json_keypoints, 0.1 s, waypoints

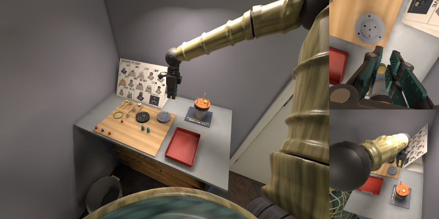R 738 -206 1057, 0 0 -100, 84 -54 0, 17. Base. Head -13 43. Camera 131 -19 1521, 71 -16 -68, -23 -97 0
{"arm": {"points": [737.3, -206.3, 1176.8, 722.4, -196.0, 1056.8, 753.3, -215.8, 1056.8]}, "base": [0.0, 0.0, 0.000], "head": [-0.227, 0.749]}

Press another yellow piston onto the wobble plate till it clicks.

{"arm": {"points": [710.7, -281.2, 1216.8, 697.7, -274.4, 1096.9, 722.5, -288.8, 1096.8]}, "base": [-0.4, 0.0, 0.000], "head": [-0.213, 0.746]}
